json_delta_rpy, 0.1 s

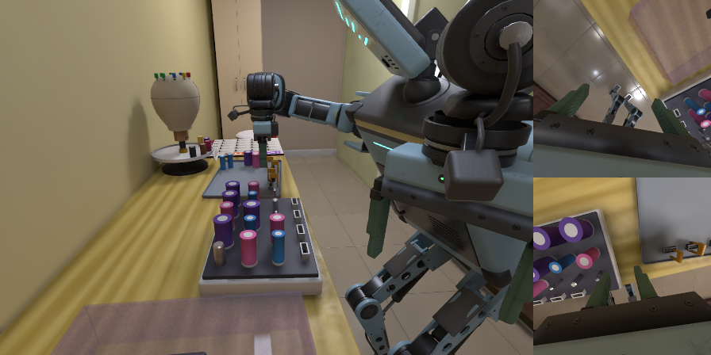R 438 -240 159, 0 0 -100, -25 -97 0, 41. L 404 331 219, 0 0 -100, 47 -88 0, 110. Base. Camera 619 498 414, -23 -90 -38, -97 26 -2

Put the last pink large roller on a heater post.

{"right": {"position": {"x": -4.1, "y": -23.5, "z": -2.0}, "rotation": {"roll": -0.1, "pitch": 0.1, "yaw": -0.2}}}
